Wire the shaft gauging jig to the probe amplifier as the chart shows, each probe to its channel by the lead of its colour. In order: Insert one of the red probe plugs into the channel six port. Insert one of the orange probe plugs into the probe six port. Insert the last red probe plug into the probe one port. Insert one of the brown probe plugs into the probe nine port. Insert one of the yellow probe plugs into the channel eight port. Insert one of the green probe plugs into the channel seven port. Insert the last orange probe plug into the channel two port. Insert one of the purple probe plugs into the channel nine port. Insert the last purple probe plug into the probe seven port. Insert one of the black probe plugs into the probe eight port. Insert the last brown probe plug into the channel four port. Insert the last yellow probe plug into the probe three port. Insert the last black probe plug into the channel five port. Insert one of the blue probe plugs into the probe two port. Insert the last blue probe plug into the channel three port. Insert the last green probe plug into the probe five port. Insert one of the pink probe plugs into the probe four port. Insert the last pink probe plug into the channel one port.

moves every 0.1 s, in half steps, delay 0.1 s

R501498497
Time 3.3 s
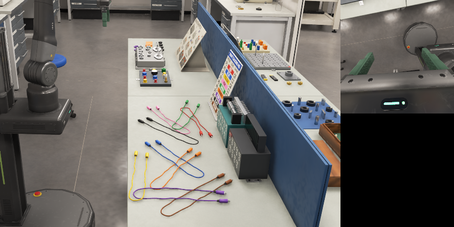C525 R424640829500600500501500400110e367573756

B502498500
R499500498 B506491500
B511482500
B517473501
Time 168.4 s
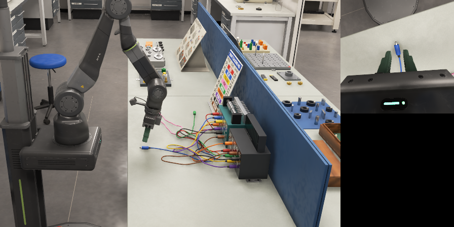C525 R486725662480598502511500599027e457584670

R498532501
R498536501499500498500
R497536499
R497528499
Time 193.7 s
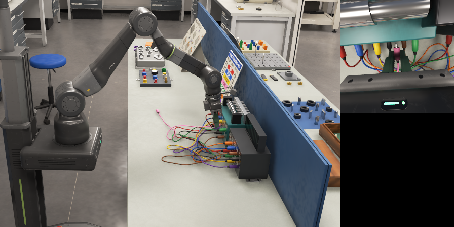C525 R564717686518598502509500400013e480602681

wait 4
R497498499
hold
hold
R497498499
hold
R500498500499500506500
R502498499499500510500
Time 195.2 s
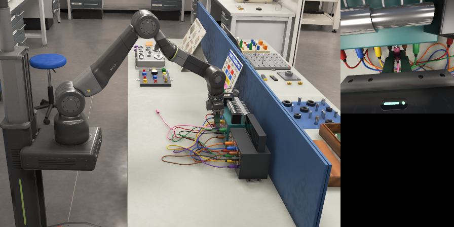C525 R565718686511599501509500400013e483605682

R510500501
R512498500
R514498501
R517500501
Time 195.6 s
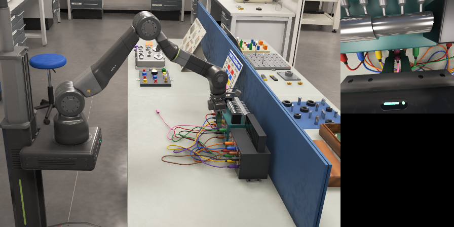C525 R567718686510599501509500400013e485607682

R517500501
hold
hold
R502500499
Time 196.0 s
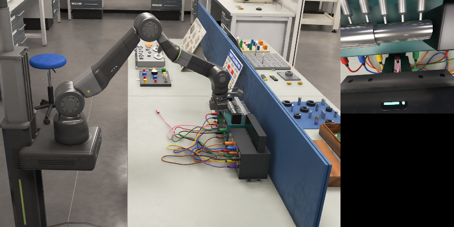C525 R568718686510600501509500400013e486608682

R499500498
R497500499
R494500499
hold
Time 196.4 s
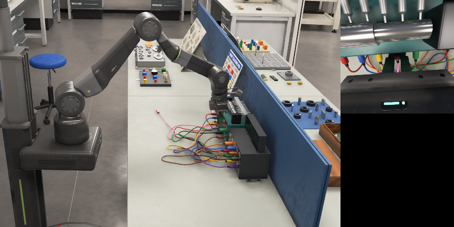C525 R568718686511599501509500400013e485607682

hold
R494498499500500500511
hold
hold
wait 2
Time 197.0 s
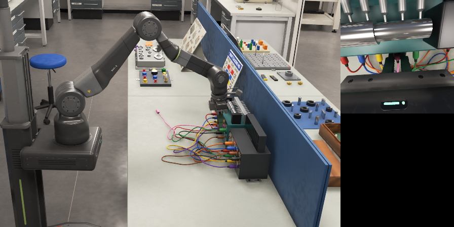C525 R568718686512599501509500400013e485607682

hold
hold
R500500500
R500496500
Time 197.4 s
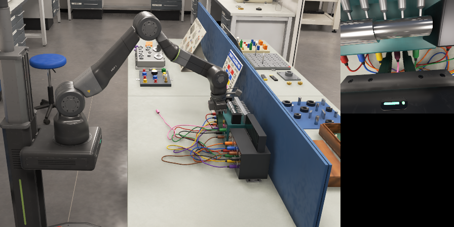C525 R568718686511599501509500400024e485607682

R497484499
R487470506500496500500
R468458524500482500500
R448460549500466500500
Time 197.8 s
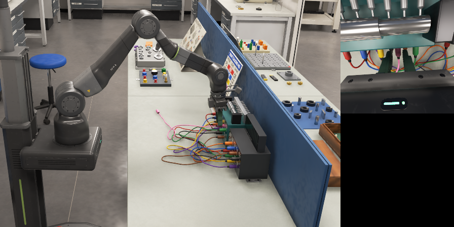C525 R566714687511599501511500401024e483605682

R430474569501450497500
R418492584501440497500
R414500589501436497500
R415502590502436499503
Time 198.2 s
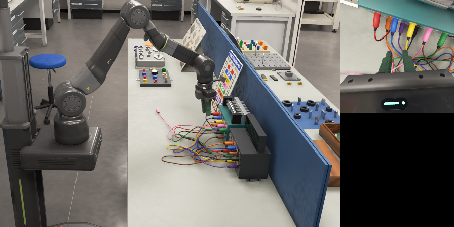C525 R551710703512599506548499412024e472597686

R414504589503436498500
R412508590503436498500
R413514587503436501500
R414520586503438501500
